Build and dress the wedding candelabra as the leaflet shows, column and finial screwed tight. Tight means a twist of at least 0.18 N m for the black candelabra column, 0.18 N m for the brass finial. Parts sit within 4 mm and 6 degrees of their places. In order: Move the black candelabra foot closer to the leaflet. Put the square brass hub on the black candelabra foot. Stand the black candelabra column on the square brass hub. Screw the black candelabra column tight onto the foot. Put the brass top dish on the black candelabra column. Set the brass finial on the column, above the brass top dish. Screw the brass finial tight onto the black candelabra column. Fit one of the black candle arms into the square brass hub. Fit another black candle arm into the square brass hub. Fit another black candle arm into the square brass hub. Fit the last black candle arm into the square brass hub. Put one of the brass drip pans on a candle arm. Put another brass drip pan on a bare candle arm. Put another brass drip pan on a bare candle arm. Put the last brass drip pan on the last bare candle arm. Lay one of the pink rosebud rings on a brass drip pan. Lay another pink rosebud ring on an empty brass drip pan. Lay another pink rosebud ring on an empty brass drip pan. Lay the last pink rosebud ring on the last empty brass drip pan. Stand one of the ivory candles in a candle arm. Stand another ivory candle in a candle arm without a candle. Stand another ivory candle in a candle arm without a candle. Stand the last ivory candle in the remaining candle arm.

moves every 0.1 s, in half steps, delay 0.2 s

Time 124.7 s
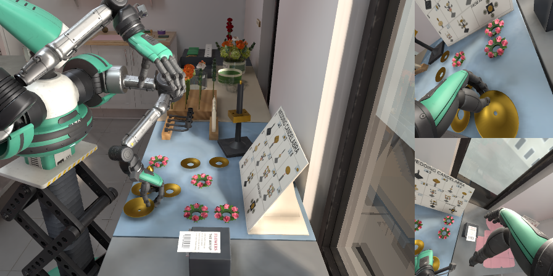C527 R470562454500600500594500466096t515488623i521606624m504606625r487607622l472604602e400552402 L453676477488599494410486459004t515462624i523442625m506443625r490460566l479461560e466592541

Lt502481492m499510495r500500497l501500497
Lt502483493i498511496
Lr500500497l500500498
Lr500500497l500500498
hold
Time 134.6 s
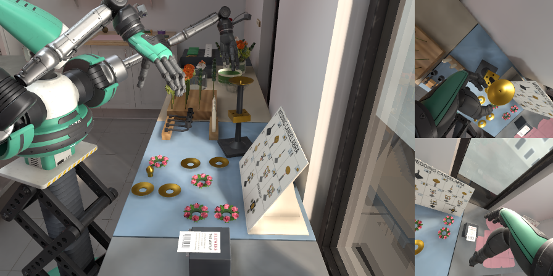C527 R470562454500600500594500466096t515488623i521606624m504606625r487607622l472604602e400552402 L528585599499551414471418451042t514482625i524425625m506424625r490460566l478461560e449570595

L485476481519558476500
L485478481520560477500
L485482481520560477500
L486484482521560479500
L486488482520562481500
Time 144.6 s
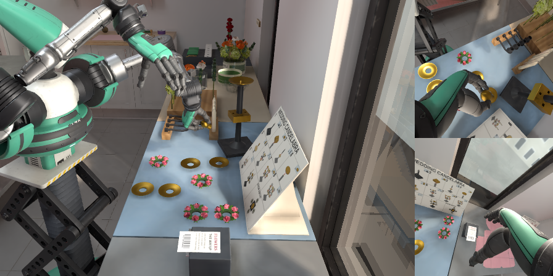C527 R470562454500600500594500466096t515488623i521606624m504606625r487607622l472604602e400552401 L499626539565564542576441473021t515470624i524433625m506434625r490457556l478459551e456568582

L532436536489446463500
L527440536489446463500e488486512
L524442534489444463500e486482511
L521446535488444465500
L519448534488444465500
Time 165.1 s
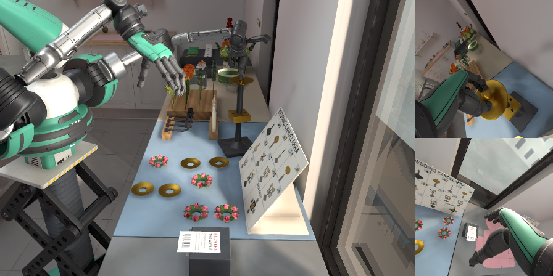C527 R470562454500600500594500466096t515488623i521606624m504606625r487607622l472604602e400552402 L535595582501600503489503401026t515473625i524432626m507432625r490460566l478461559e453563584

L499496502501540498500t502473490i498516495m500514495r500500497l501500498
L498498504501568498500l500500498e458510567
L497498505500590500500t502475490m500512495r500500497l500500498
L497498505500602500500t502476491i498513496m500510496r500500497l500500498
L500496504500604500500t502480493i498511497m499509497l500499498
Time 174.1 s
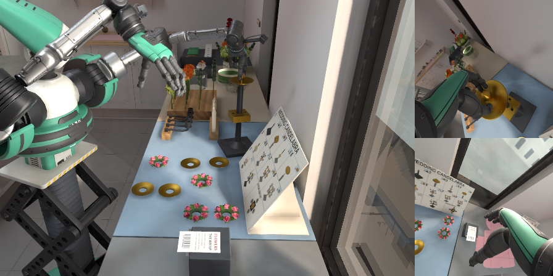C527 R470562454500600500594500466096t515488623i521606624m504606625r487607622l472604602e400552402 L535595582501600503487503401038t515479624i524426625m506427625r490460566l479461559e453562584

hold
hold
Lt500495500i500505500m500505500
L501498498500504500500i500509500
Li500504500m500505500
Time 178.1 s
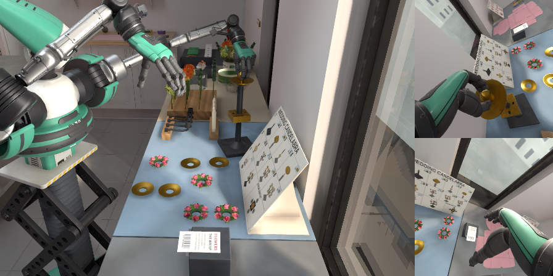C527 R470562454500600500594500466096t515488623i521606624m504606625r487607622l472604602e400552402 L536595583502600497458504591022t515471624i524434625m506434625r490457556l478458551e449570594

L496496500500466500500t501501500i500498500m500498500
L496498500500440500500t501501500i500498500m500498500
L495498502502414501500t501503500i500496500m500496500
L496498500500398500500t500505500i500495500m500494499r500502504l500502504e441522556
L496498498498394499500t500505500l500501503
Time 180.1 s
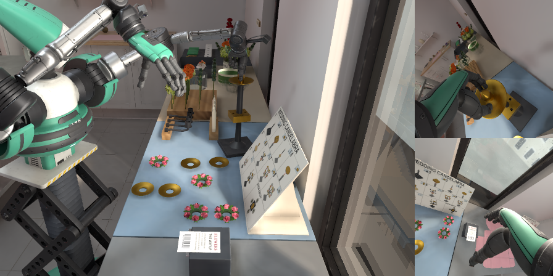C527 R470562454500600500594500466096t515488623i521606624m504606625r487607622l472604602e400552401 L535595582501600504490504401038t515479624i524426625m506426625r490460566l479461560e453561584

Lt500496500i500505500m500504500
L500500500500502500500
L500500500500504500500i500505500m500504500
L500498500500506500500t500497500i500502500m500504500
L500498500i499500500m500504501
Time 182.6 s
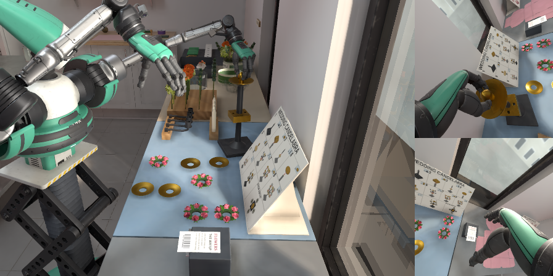C527 R470562454500600500594500466096t515488623i521606624m504606625r487607622l472604602e400552402 L536595583503600498447503585022t516471624i524432625m506435626r490459557l478459551e446571599

Li500505499m500506498r500498499
Lt499489497
Lt500493498i499503499m500504498r500499500
L498498499500498500500t500499500i500501500m500501500r500501500
L497498501500490500500t501501500i500499500m500499500
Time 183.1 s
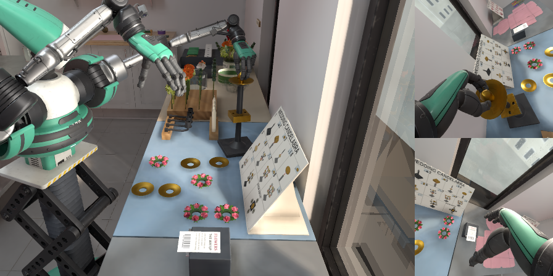C527 R470562454500600500594500466096t515488623i521606624m504606625r487607622l472604602e400552402 L536595583502600497458504591023t514472624i524433625m507434626r490457556l478458551e450570594

L496496503500474500500t500501500i500498500m500499500r500501500
L495498502500452500500t501502500i500498500m500498500
L495498502500424500500t500503500i500497500m500498500e432516571
L495498502500404500500t500506500i500495500m500494499r500501502l500501502
L496498500500396500500t500505500i499495500m500494499r500501504l500501503
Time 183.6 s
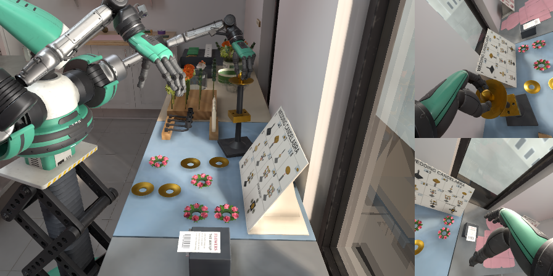C527 R470562454500600500594500466096t515488623i521606624m504606625r487607622l472604602e400552402 L535595583502600498437503578028t515474624i524430626m507431626r490458556l478458551e440572605

L496498498500394500500m499495499r500501507l501503504
L497498496500394500500i500499500m500499500r500501506l501501505
L500500496500394500500i500501500m500501500
L502500496500394500500m500502500r500500502l500500503e520468477
L502500496500394500500r500500502
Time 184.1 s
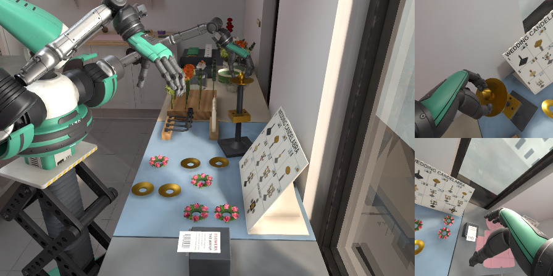C527 R470562454500600500594500466096t515488623i521606624m504606625r487607622l472604602e400552402 L534595583503600500400503497039t515479624i524425626m506425625r490460563l479461556e434575610

L502498496500394500500i500501500r500500502l500500502
L503502495502394501500e553446428
L503502495501396503500l500500501
L502500496501404503500
L502500496501424503500
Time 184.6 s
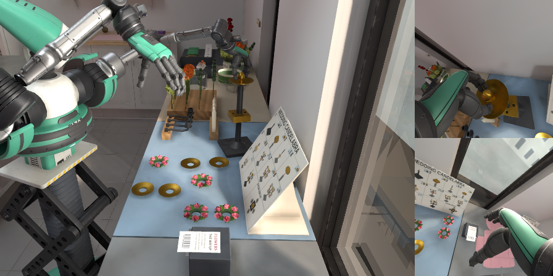C527 R470562454500600500594500466096t515488623i521606624m504606625r487607622l472604602e400552402 L535595583503600502436504424038t515479624i524427626m506426625r490460566l478461559e442565600

L502500496501450503500
L500500500500476500500
hold
L497500501
hold
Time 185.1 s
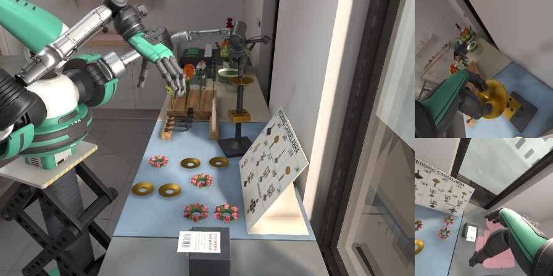C527 R470562454500600500594500466096t515488623i521606624m504606625r487607622l472604602e400552401 L535595582501600504488504401038t515479624i524427626m506427625r490460566l478461559e452561584

Lt500496500i500505500m500505500
L500500500499502502500i500506500
L500500500499504502500t500496500i500506500m500505500
L500498500500504500500t500496500i500505500m500505500
L500498500500504500500t500496500i500501500m500504500
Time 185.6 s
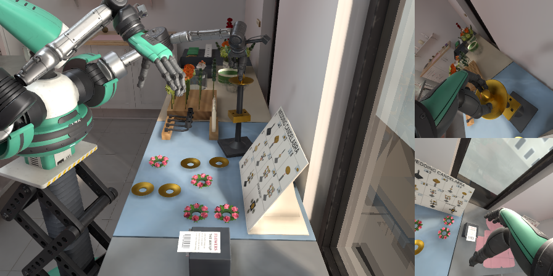C527 R470562454500600500594500466096t515488623i521606624m504606625r487607622l472604602e400552401 L535595582501600503487503401030t515476624i524431626m506431625r490460566l478461559e452561585

L500498500500504500500
L498498499500504500500i499504499m500502499
L498500499500504500500t501486496i499511497m500507497r500500498l501500499
L500500500500512500500t502481494i498514496m500510496r500500497l501500497
L500498500501530498500t501483495i499511497m500509497e480496528
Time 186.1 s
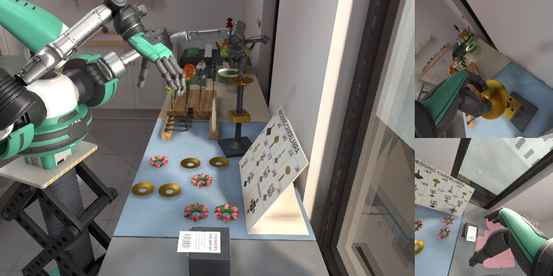C527 R470562454500600500594500466096t515488623i521606624m504606625r487607622l472604602e400552401 L535595582501600503484503401026t515474624i524432626m506434626r490460566l478461559e452561585

L499498502501556498500i498511497r500500497
L501498503500586500500t502483495r500500497l501500498
L500498504500608500500t502484495l501499498
L500496504500618500500r500500497l500499498e441546580
L500496504500620500500t501484496i499510498m499507498l500500498
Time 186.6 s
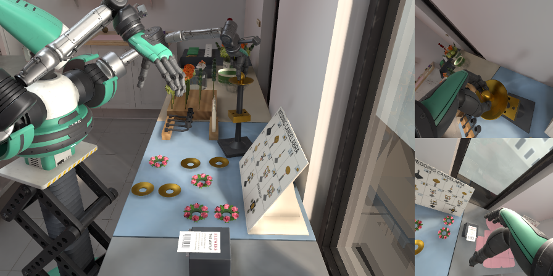C527 R470562454500600500594500466096t515488623i521606624m504606625r487607622l472604602e400552402 L535595582502600503440503420023t515473624i523434625m507436625r490460561l479461556e442566601

L501496503500620500500t500483495i499510497r500499497l500500498
L499496502498620499500l500500498
L499498502498616499500t499485496i499510497m500506497
L499498502498612499500t499487497i499509498m500505498r499499499l500499499
L498496499498610499500t499488497r499499499l500499499e536478467
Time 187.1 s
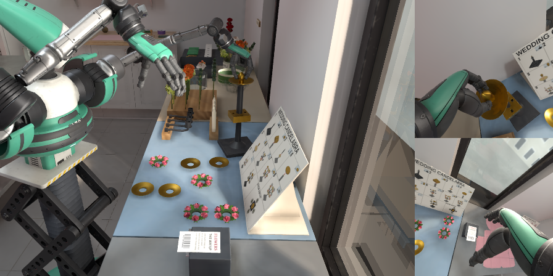C527 R470562454500600500594500466096t515488623i521606624m504606625r487607622l472604602e400552401 L536595583503600500401503514022t516473624i524434626m506436625r491459558l479460552e434575610

L498496499498608499500i499509498m500505498
L498496499498590499500t499490497i499508498r500499499l500499499
L498498499497568501500t499491498i499508498m500505498
L496498498499540502500t499492498m500504498r500499499
Lt499493498
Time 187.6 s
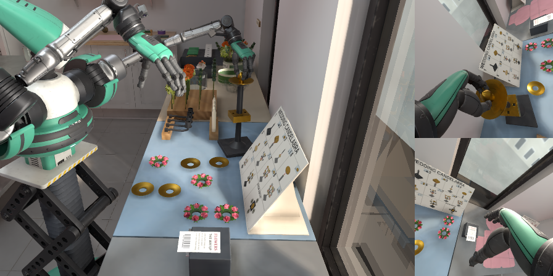C527 R470562454500600500594500466096t515488623i521606624m504606625r487607622l472604602e400552402 L536595583503600498443503582023t516472624i525434626m506435626r490458557l478459551e444571601

Li499506498
Lt500492498
hold
L498498499500498500500t500497500i500502500m500502500
L497496501500494500500t500501500i500500501m500499500
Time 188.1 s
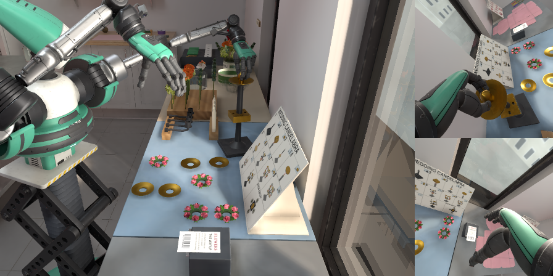C527 R470562454500600500594500466096t515488623i521606624m504606625r487607622l472604602e400552402 L536595583502600497458503591023t514473624i524434626m506435625r490457556l478458551e450570594

L496496500500478500500t500501500i500499500
L495498502500456500500t500502500i500498500m500498500
L495498502500430500500t500502500i500497500m500498500e434514570
L495498502500408500500t500505500i500494500m500495500r500500501l500500501
L496498500500396500500t501504500i499493499m500494499r500500503l500502504
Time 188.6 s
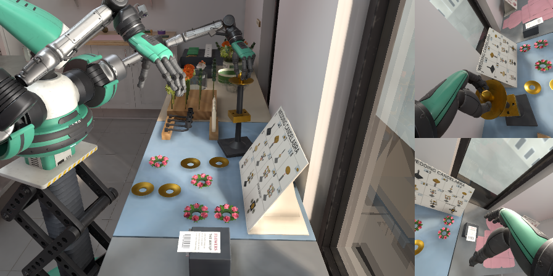C527 R470562454500600500594500466096t515488623i521606624m504606625r487607622l472604602e400552402 L535595583502600498439503580028t514475624i525432626m506432626r490457556l478458551e445571600

L496500498500390500500i499496499m500495499r500501504l500501503
L500498496498386499500t501502500m500498499r500502507l501502505
L500500496501382498500i500501500r500501504l500500503
L502500496500380500500i500501500m500501500r500499504l500500503e526458470
L502500496500378500500r500500502l500500502
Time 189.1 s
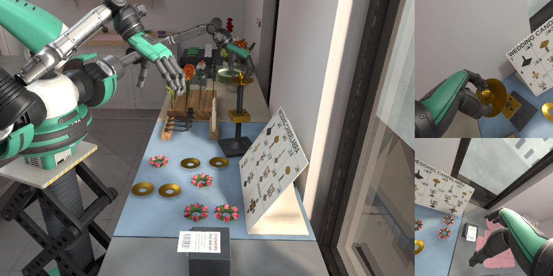C527 R470562454500600500594500466096t515488623i521606624m504606625r487607622l472604602e400552402 L535595583504600499400503498039t515479624i524426625m506426625r490459562l478460555e433575611

L502498496502376501500r500500502
L503502495501376503500e566444406
L504500495501390503500r500501501l501500501
L502500496501414503500r500501501
L499502497501444503500
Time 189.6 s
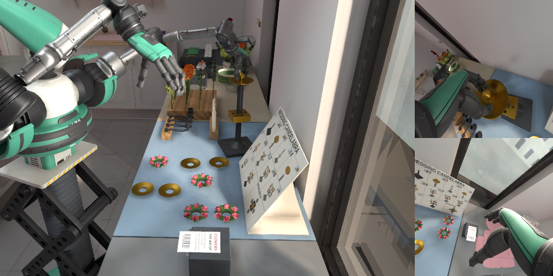C527 R470562454500600500594500466096t515488623i521606624m504606625r487607622l472604602e400552402 L535595582503600502455503411038t515480624i524426625m506426625r490459565l478460558e444563597

L498500499r500500501l500501501
L497498501500494500500
hold
L500500500
Lt500495500i500505500m500504500
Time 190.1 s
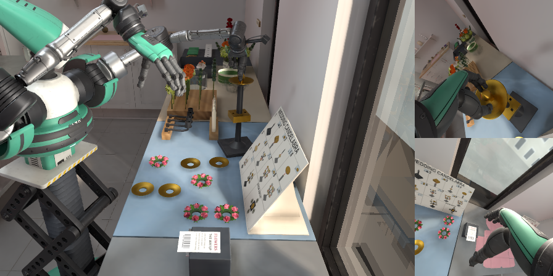C527 R470562454500600500594500466096t515488623i521606624m504606625r487607622l472604602e400552402 L535595582501600503487504401038t515480624i524426625m506426625r490460566l479461560e452561585

L501500498500502500500
L500500500500504500500i500505500m500504500
Lt500496500i500505500m500504500
L499498502500504500500t500496500i500505500m500504500
Li500501500m500504500
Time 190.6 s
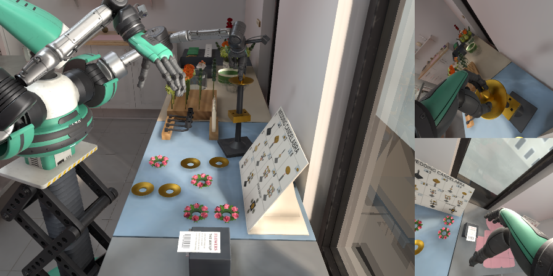C527 R470562454500600500594500466096t515488623i521606624m504606625r487607622l472604602e400552402 L535595582501600503485504401028t515475624i524432626m506431625r490460566l478461560e452561585

L498498499500504500500t500497499i499503499m500501499
L498500499500504500500t501486496i499508498m500505498r500500497l501499498
L500500500500514500500t502480494i498512497m500508497
L499498502500532500500m500508497r500500497l501500497e481498529
L498498504500558500500i498512496m500509497r500500497l501500497
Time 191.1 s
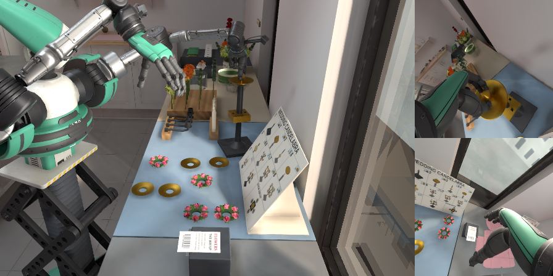C527 R470562454500600500594500466096t515488623i521606624m504606625r487607622l472604602e400552402 L535595582501600503481504402023t515472624i524433626m506434625r490460565l479461559e451561586

L500498504500588500500i499511497r500500497
L499498506500610500500m500508498r500500497l500500498
L499496506501618498500t501479494r500500497l500500498e441550580
L502496505501620498500t501479493i498511497m500508497l500500498
L503498504500620500500t500480494m500507497r500499497l500499498
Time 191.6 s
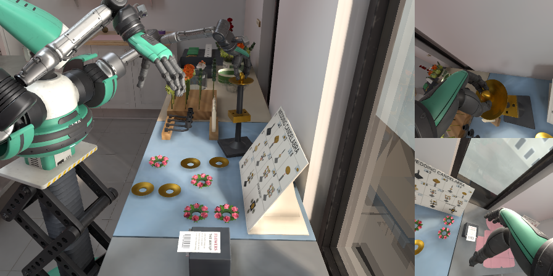C527 R470562454500600500594500466096t515488623i521606624m504606625r487607622l472604602e400552402 L535595582502600502416503446022t516472624i524434625m506435625r490460560l479460555e439568605

L500498504498618499500t499482494i498510497m500506497l500499498
L500498504498614499500t499485496i499509498m500504498
L501498503498612499500t499487496i499508498r499499499l500499499e519492485
L501496503498610499500r499499499l500499499
L502498501498606499500
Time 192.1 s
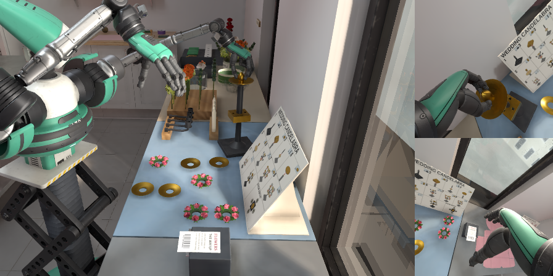C527 R470562454500600500594500466096t515488623i521606624m504606625r487607622l472604602e400552401 L536595583503600500406503535023t516472624i524434626m506435625r491459557l479459552e434575610

L500498500498588499500t498488497i498510497r500499499
L498498499498564499500t498486496m500506498r500498499
L498498499497536501500i498511497m500507498
Lt499485496
Lt499490497i499508498m500504498
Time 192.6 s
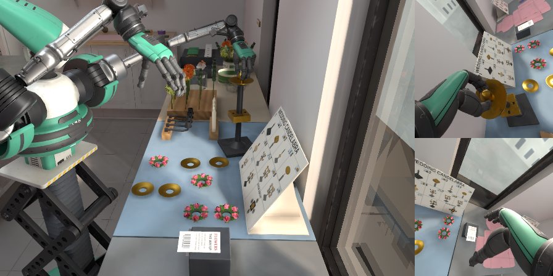C527 R470562454500600500594500466096t515488623i521606624m504606625r487607622l472604602e400552402 L536595583502600497457504590023t515472624i524433626m506434625r490457556l478458551e449570595

L498498499500500500500
Lt500491498
Lt500490498
Lt500491498i499506498m500504499
Lt500497500i500502500m500501500
L497498501500494500500t500501500i500499500m500499500
L497496501502476501500i500498500m500499500
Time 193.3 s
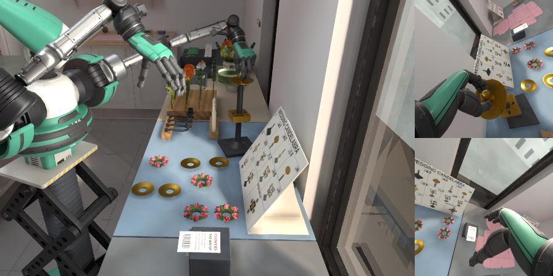C527 R470562454500600500594500466096t515488623i521606624m504606625r487607622l472604602e400552402 L536595583502600497458504591023t515472624i524434626m506434625r490457556l478458551e450570594

L496498503502454501500t500502500i500498500m500498500e450504556
L496498503500428500500t500502500i500498500m500498500
L494500504500406500500t500505500i500494500m500494500r500501501l500501501
L495498502499396497500i499494500m500494500r500500503l500501504
L496498498499392497500t501504500i499496499r500501504l500501503
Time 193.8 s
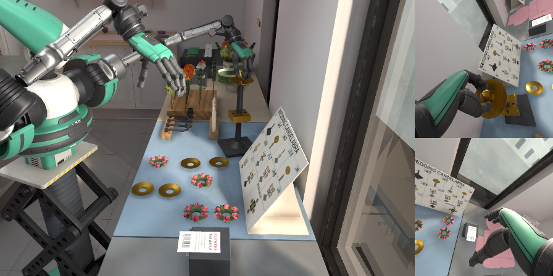C527 R470562454500600500594500466096t515488623i521606624m504606625r487607622l472604602e400552402 L535595583502600498432502574029t514474624i525431626m506431625r490457556l478458551e441571604

L498498495500388500500i499499499m500499500r500502507l501501506
L501498494500382500500i500501500m500501500
L501498494500380500500r500500503l501501504
L503500495500380500500r500500502l500500502
L502502496501378503500i500501500r500500502e558442428
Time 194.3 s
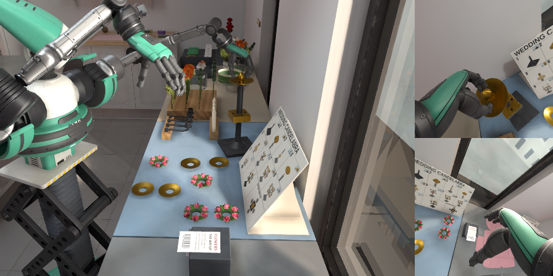C527 R470562454500600500594500466096t515488623i521606624m504606625r487607622l472604602e400552402 L535595583504600500403504476038t515479624i524426625m506426625r490459563l479460558e436573609

L504502497501378503500l500500501
L503500495502392501500r500501501
L501502494501418503500r500501501
L500502496501448503500
hold
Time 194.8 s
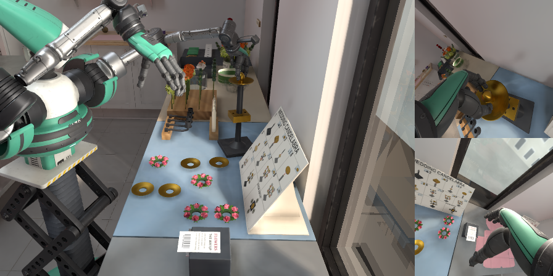C527 R470562454500600500594500466096t515488623i521606624m504606625r487607622l472604602e400552402 L535595583503600503462504408038t515479624i524427626m506427625r490459565l478461559e448563593

hold
hold
hold
hold
L503502499
